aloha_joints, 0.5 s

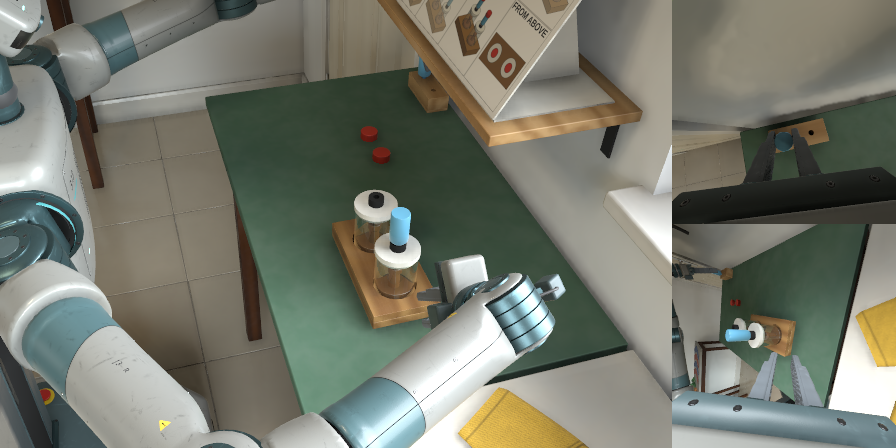R joints 103 68 -93 90 -44 81 -158, 580 -344 944, 0 71 -71, 1 -71 -71, 26. L joints 95 33 -84 44 84 -79 7, 870 406 879, 34 -3 -94, -8 -100 0, 29. Torso joints 521. Base. Camera 251 -992 1720, 21 72 -66, 96 -27 1
[1.662, 0.578, -1.469, 0.776, 1.474, -1.382, 0.120, 0.22, 1.796, 1.185, -1.628, 1.579, -0.764, 1.405, -2.760, 0.20, 0.521, 0.000, 0.000, 0.000]

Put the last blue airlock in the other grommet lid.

[1.703, 0.562, -1.460, 0.742, 1.478, -1.426, 0.102, 0.00, 1.796, 1.186, -1.628, 1.579, -0.764, 1.405, -2.760, 0.20, 0.520, 0.000, 0.000, 0.000]
